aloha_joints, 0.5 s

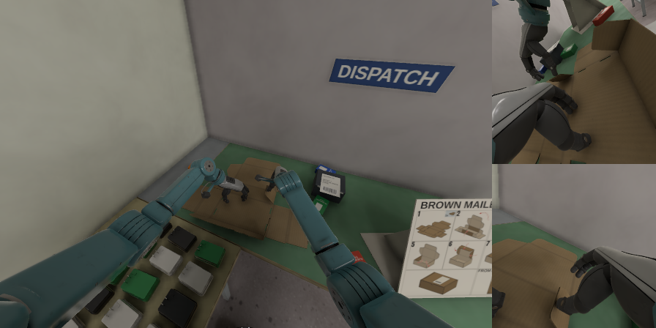R joints 41 -6 -28 69 -12 -58 57, 644 -34 71, 24 28 -93, 94 -32 14, 56, tips 15 12 124, 21 82 125, 4 82 125. L joints 50 11 -30 54 59 -69 -60, 576 116 17, 1 0 -100, -34 94 -1, 54, tips 16 -12 124, 21 -82 125, 4 -80 125. Torso joints 318. Base. Camera 146 11 602, 75 10 -65, 13 -99 0
[0.870, 0.199, -0.525, 0.944, 1.036, -1.203, -1.049, 0.56, 0.016, -0.012, 0.124, 0.021, -0.082, 0.125, 0.004, -0.080, 0.125, 0.711, -0.097, -0.486, 1.204, -0.206, -1.010, 0.998, 0.58, 0.015, 0.012, 0.124, 0.021, 0.082, 0.125, 0.004, 0.082, 0.125, 0.318, 0.000, 0.000, 0.000]

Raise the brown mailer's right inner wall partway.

[0.713, 0.296, -0.483, 1.374, 0.966, -1.249, -0.716, 0.58, 0.015, -0.012, 0.124, 0.021, -0.082, 0.125, 0.004, -0.082, 0.125, 0.609, 0.234, -0.592, 1.639, 0.041, -1.169, 1.083, 0.58, 0.015, 0.012, 0.124, 0.021, 0.083, 0.125, 0.004, 0.082, 0.125, 0.317, 0.000, 0.000, 0.000]
